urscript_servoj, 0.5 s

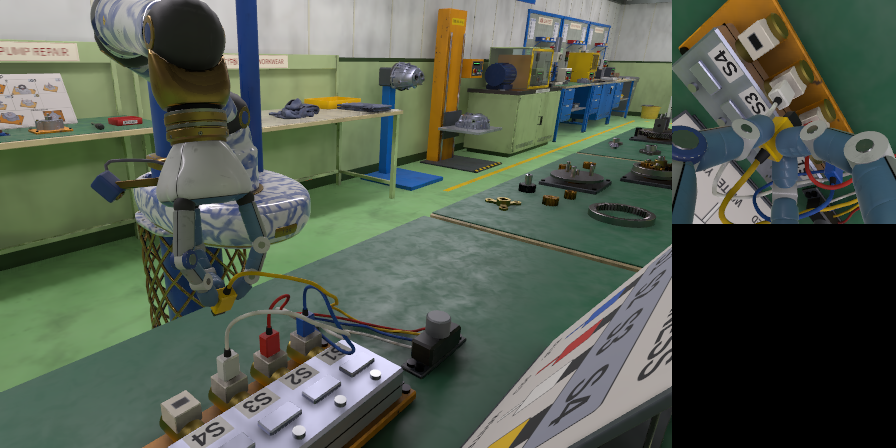R joints -117 -60 -114 65 -56 69 -126, 606 -339 150, 25 -8 -96, -48 86 -20, 9, tips 0 -16 145, 3 1 139, -15 10 146. Torso joints 538. Base. Camera 997 -547 376, -68 65 -34, 69 73 1
servoj([-2.0408, -1.0427, -1.9920, 1.1303, -0.9690, 1.2039, -2.2064])
rq_move(240)
set_thumb([0.000, -0.016, 0.145])
set_index([0.003, 0.001, 0.139])
set_middle([-0.015, 0.010, 0.146])
set_torso([0.538])
set_base([0.000, 0.000, 0.0000])

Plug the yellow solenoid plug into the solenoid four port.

servoj([-1.9062, -1.1725, -1.9143, 1.1311, -0.9954, 0.9435, -2.4158])
rq_move(255)
set_thumb([-0.001, 0.001, 0.136])
set_index([0.003, 0.002, 0.140])
set_middle([0.001, -0.011, 0.132])
set_torso([0.537])
set_base([0.000, 0.000, 0.0002])
